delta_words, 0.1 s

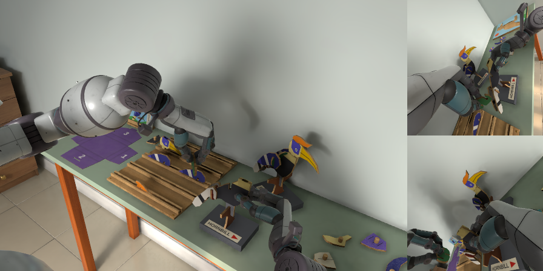R 115 559 638, -75 1 67, 66 14 74, 1, tips 21 44 153, 34 64 155, 9 68 154. L -18 488 714, 0 97 23, -98 4 -17, 1, tips 22 -46 153, 34 -67 155, 10 -68 154. Base. Camera 697, 1 51 86, 100 -1 0

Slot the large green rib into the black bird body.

R right 0 close 1t502516495i497490496m499494497 L right 16 up 9 near 8 tipnear 1 cw 10 tipright 1 close 1t502484495i498509497m499507497 B500500500
